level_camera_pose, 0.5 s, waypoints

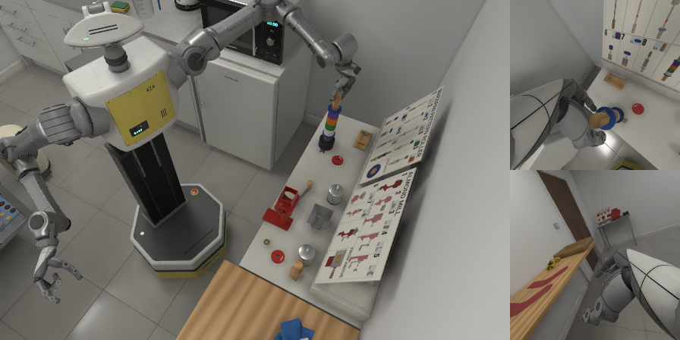R -618 1118 333, 73 49 -47, -51 -7 -86, 48, tips 11 7 134, 16 95 136, 7 47 80, -11 44 71. L 328 968 1049, -33 90 -27, -70 -43 -58, 28, tips 14 -20 134, 17 -82 135, 7 -47 80, -11 -43 71. Base. Camera 2064, -1 81 58, 100 1 0
R346780333573549453449493414048t500500500i500500500m500500500r500500500 L582742512467590473430457442028t500500500i500500500m500500500r500500500 B500500500

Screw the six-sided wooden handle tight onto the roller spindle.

L582742512495591458489458410028t500501500
